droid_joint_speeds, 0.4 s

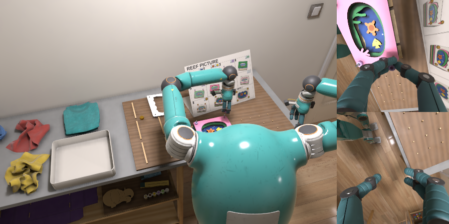R joints 83 105 -63 138 107 -83 62, 295 -316 187, -1 1 -100, 99 -13 -1, 49, tips 0 -34 145, 12 32 146, -12 32 146. L joints 98 33 -74 89 -87 90 75, 451 -7 128, -5 0 -100, 100 -1 -5, 2, tips 0 12 144, 12 1 144, -12 -15 146. Torso joints 469. Base. Camera -611 252 1174, 71 3 -71, 1 -100 -4

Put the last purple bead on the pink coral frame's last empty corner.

[0.00, 0.00, 0.00, 0.00, 0.00, 0.00, 0.00, 0.61, 0.000, 0.000, 0.000, 0.000, 0.000, 0.000, 0.000, 0.000, 0.000, -0.02, 0.00, 0.01, -0.02, 0.01, 0.00, -0.03, 1.00, 0.000, 0.000, 0.003, 0.000, 0.000, 0.000, 0.000, 0.003, 0.000, 0.000, 0.000, 0.000, 0.000]
